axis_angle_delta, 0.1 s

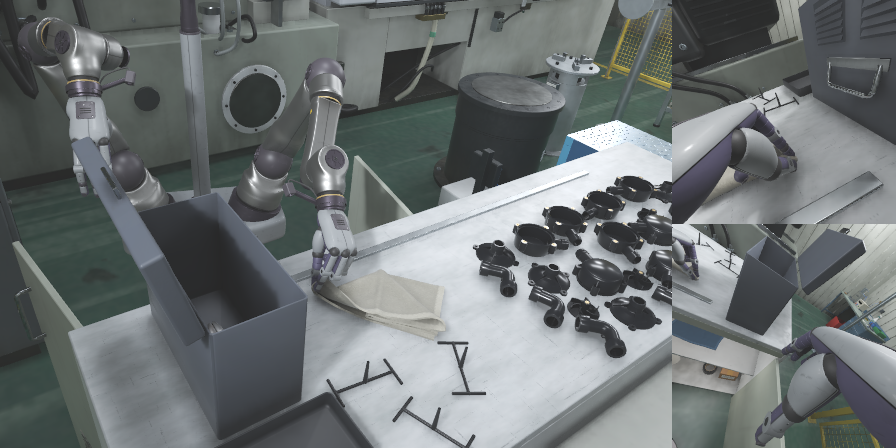R 394 -212 186, 0 0 -100, 100 0 0, 106, tips 16 -12 136, 28 115 137, 5 116 138, -18 116 134. L 645 182 34, 24 -29 -93, -96 -23 -17, 0, tips 18 -41 138, 23 -57 139, 6 -32 81, -11 -28 70. Camera 1432 -78 764, -77 28 -57, 29 95 8

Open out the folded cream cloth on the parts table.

right position: 0.0 0.0 0.0; rotation: -0.84 -0.54 0.04 0.1
left position: -1.4 -0.3 -0.3; rotation: -0.36 0.93 0.02 0.5; thumb: -0.1 -1.8 -0.6; index: -0.1 1.7 -0.7; middle: 0.0 0.0 -0.3; ring: 0.0 0.0 0.0
